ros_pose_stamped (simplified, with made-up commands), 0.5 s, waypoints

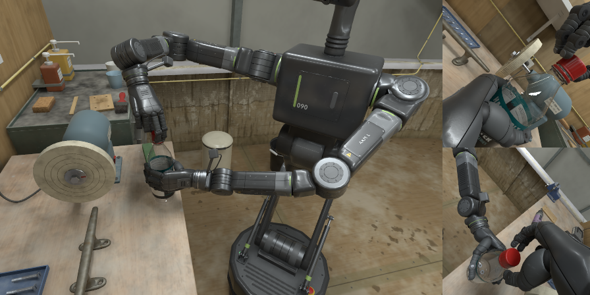R 441 -350 1126, -1 0 -100, 45 89 0, 42, tips 15 18 124, 24 75 126, 6 76 125, -10 40 66, -21 40 59. L 434 -371 1003, -21 -98 0, -98 21 -2, 50, tips 15 -9 124, 21 -76 125, 4 -72 125, -12 -74 122, -27 -88 108. Camera 917 142 1535, -72 -41 -56, -52 85 4
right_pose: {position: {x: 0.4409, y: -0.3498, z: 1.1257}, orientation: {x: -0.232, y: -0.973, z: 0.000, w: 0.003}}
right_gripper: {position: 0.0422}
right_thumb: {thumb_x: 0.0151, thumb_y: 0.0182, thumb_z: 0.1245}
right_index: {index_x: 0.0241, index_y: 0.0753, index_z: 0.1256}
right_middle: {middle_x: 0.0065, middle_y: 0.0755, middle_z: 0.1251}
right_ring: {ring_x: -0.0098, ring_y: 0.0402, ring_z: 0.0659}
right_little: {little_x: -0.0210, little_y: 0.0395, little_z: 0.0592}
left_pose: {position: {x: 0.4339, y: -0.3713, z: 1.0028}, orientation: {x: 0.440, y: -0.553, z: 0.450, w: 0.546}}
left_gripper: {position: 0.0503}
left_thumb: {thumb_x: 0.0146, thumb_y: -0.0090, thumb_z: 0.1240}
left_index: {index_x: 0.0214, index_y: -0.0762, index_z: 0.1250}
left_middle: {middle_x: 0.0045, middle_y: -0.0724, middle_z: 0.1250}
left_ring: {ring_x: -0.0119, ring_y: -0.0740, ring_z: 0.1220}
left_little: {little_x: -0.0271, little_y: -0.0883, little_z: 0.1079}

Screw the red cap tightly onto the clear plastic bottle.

right_pose: {position: {x: 0.4382, y: -0.3471, z: 1.1249}, orientation: {x: -0.232, y: -0.973, z: 0.000, w: 0.003}}
right_gripper: {position: 0.0316}
right_thumb: {thumb_x: 0.0151, thumb_y: 0.0233, thumb_z: 0.1245}
right_index: {index_x: 0.0241, index_y: 0.0689, index_z: 0.1256}
right_middle: {middle_x: 0.0065, middle_y: 0.0710, middle_z: 0.1251}
right_ring: {ring_x: -0.0099, ring_y: 0.0402, ring_z: 0.0657}
right_little: {little_x: -0.0210, little_y: 0.0395, little_z: 0.0577}
left_pose: {position: {x: 0.4345, y: -0.3713, z: 1.0011}, orientation: {x: 0.442, y: -0.553, z: 0.449, w: 0.545}}
left_gripper: {position: 0.0351}
left_thumb: {thumb_x: 0.0120, thumb_y: -0.0307, thumb_z: 0.1220}
left_index: {index_x: 0.0209, index_y: -0.0647, index_z: 0.1233}
left_middle: {middle_x: 0.0043, middle_y: -0.0657, middle_z: 0.1223}
left_ring: {ring_x: -0.0116, ring_y: -0.0687, ring_z: 0.1207}
left_little: {little_x: -0.0269, little_y: -0.0879, little_z: 0.1088}
